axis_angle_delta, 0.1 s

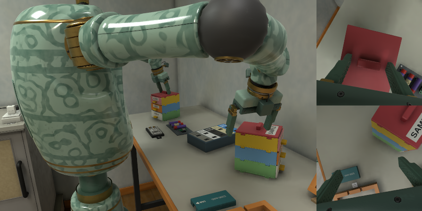R 440 -257 201, 3 35 -94, 100 -8 1, 110. L 463 545 164, 30 10 -95, 31 -95 0, 67. Base. Camera 10 -809 454, 28 93 -25, 95 -30 -6

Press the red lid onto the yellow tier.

right position: 0.1 0.1 0.0
left position: 0.0 0.1 -0.1; rotation: -0.54 0.84 -0.08 0.4; gripper: 6.8
base: 0.0 0.0 0.0
